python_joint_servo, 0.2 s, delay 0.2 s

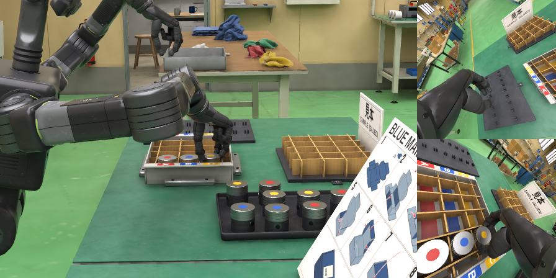R joints 116 40 -94 117 -107 62 -131, 500 -52 49, 2 1 -100, 82 57 2, 42, tips 15 17 124, 24 75 125, 6 74 126, -10 43 56, -22 42 51. L joints 131 69 -69 109 92 -103 39, 441 335 257, 0 0 -100, -100 1 0, 13, tips 15 -32 124, 23 -61 125, 6 -61 125, -10 -40 65, -21 -39 60. Torso joints 149. Base. Camera 233 -1532 486, 17 95 -26, 98 -18 -2
right.servo_j([2.017, 0.698, -1.645, 2.046, -1.870, 1.074, -2.283])
right.gripper.move(0.042)
right.move_thumb(0.015, 0.017, 0.124)
right.move_index(0.024, 0.075, 0.125)
right.move_middle(0.006, 0.074, 0.126)
right.move_ring(-0.010, 0.043, 0.056)
right.move_little(-0.022, 0.042, 0.051)
left.servo_j([2.285, 1.211, -1.207, 1.909, 1.602, -1.793, 0.686])
left.gripper.move(0.013)
left.move_thumb(0.015, -0.032, 0.124)
left.move_index(0.023, -0.061, 0.125)
left.move_middle(0.006, -0.061, 0.125)
left.move_ring(-0.010, -0.040, 0.065)
left.move_little(-0.021, -0.039, 0.060)
torso.move(0.149)
base.move(0.000, 0.000, 0.000)

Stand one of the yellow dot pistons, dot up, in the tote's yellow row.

right.servo_j([2.065, 0.694, -1.632, 2.022, -1.812, 1.101, -2.293])
right.gripper.move(0.051)
right.move_thumb(0.015, 0.012, 0.124)
right.move_index(0.024, 0.081, 0.125)
right.move_middle(0.006, 0.081, 0.126)
right.move_ring(-0.010, 0.043, 0.057)
right.move_little(-0.022, 0.041, 0.052)
left.servo_j([2.282, 1.212, -1.208, 1.911, 1.602, -1.791, 0.687])
left.move_thumb(0.015, -0.033, 0.124)
left.move_ring(-0.010, -0.040, 0.066)
left.move_little(-0.021, -0.039, 0.059)
torso.move(0.150)
